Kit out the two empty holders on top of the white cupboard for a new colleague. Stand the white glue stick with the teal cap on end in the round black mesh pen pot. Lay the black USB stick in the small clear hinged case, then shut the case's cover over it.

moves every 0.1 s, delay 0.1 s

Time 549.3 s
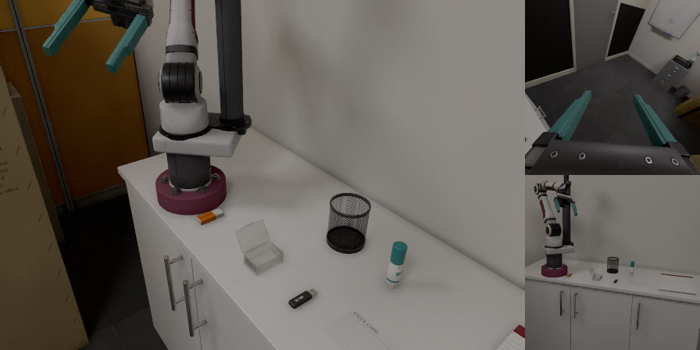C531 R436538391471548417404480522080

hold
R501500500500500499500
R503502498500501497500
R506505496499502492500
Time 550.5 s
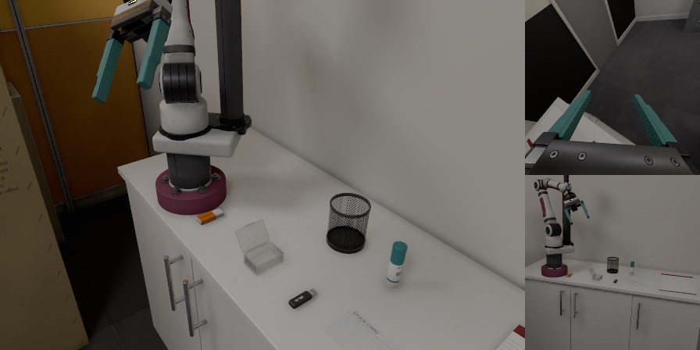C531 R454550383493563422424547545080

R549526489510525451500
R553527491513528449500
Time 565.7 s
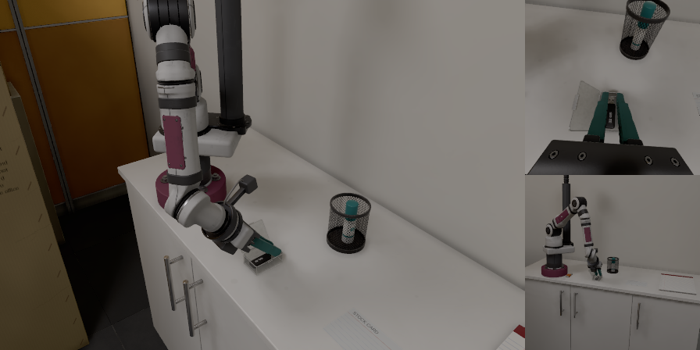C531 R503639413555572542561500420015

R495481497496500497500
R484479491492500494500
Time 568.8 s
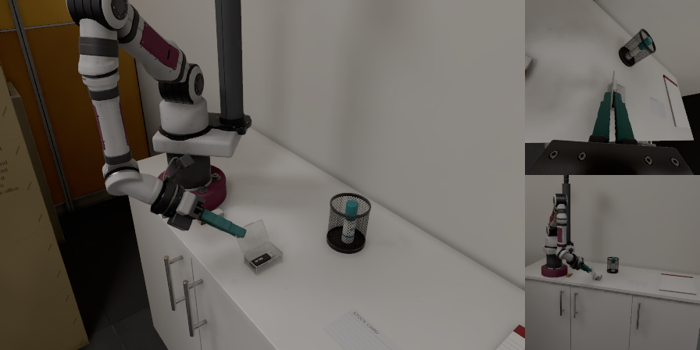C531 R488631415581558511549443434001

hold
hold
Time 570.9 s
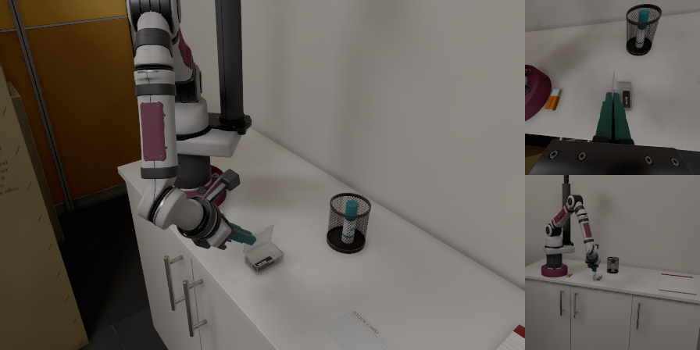C531 R492629409547569554559521422001

hold
hold
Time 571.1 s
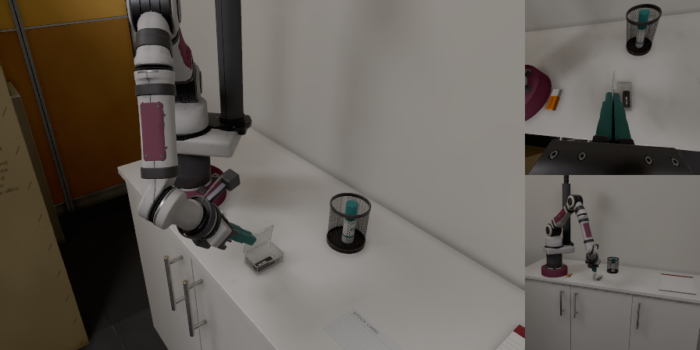C531 R492629409547569554559521422012

hold
hold
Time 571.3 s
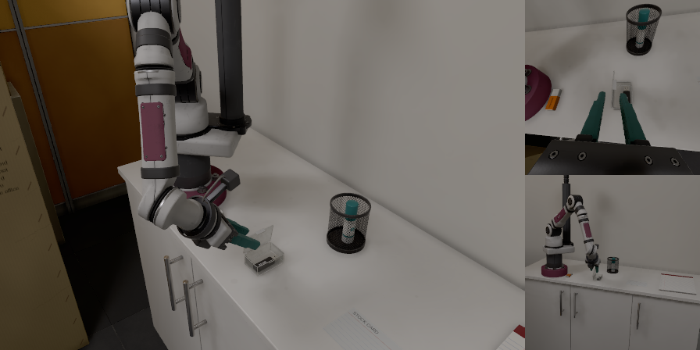C531 R492629409547569554559521422028

hold
R501499501
R505497502
R510495502
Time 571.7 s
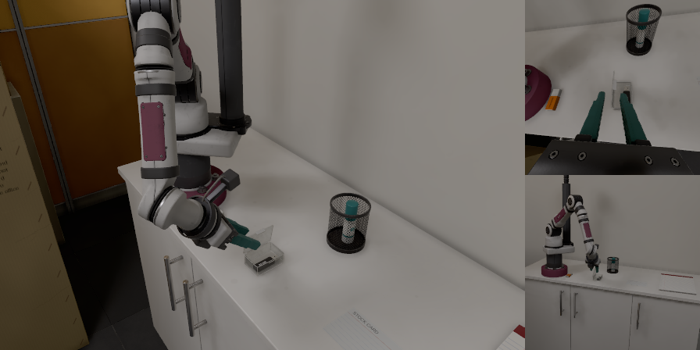C531 R492629410547569554559521422028

R513494502
R515495500
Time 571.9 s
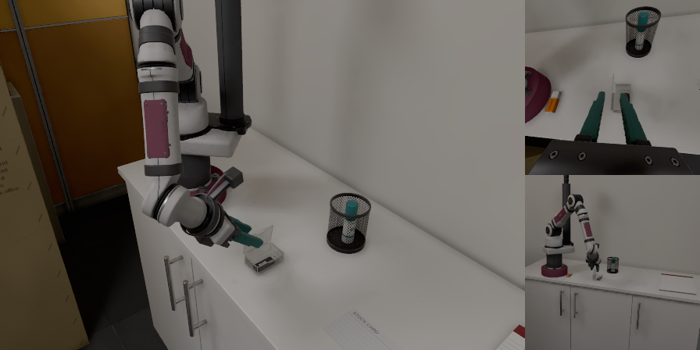C531 R495628410547569554559521422028

R515499494500500499500
R514504488499500498500
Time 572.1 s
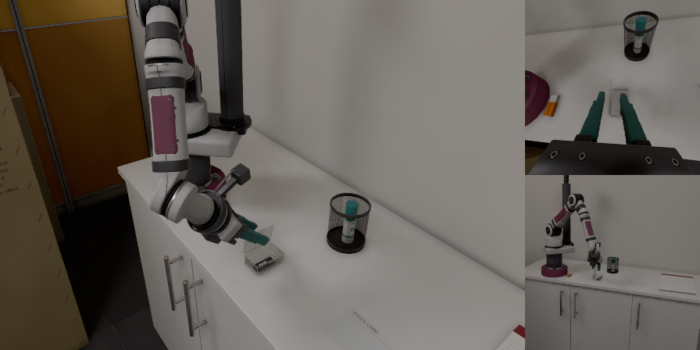C531 R498627410547570554559521422028

R511508487498500498500
R509510488
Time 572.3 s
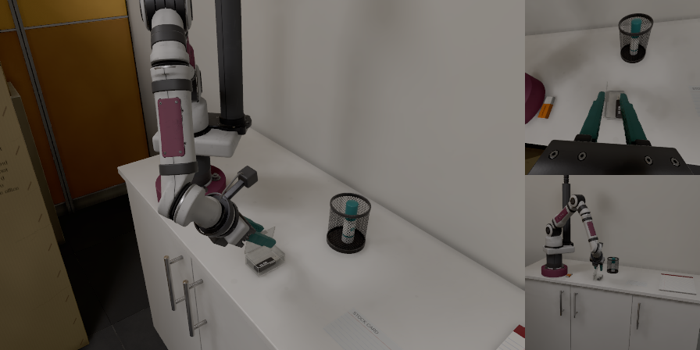C531 R501628407548569554560519422028

R507512490498500499500
R506513492497501498500
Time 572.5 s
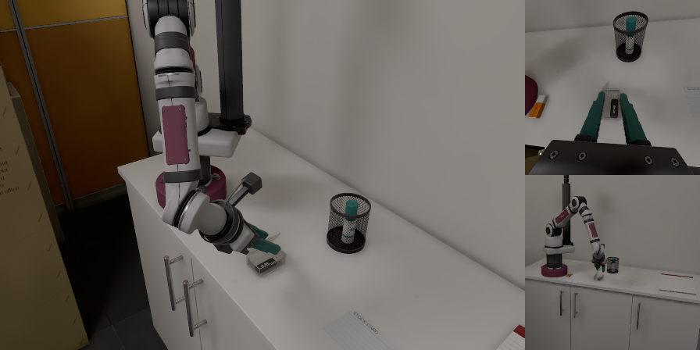C531 R502631405548569553560518422028

R504512494
R503511496498500499500
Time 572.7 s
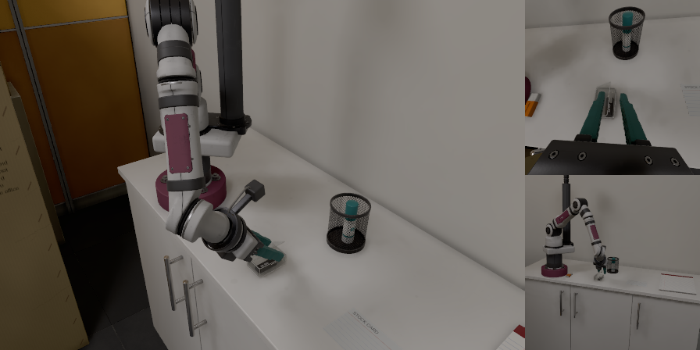C531 R504633404550570552560516421028

R502509497
R501508499499500499500
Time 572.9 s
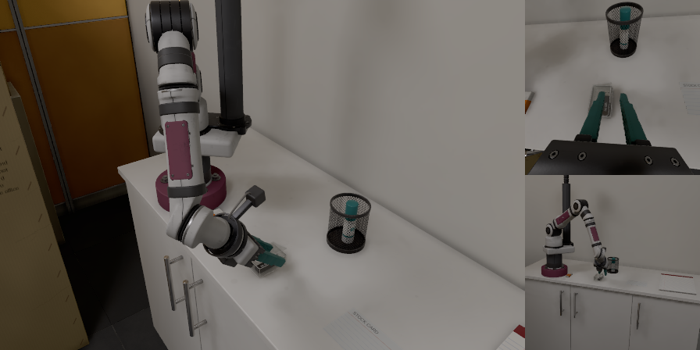C531 R504635403550570552560515422028

R499508500
R499508500
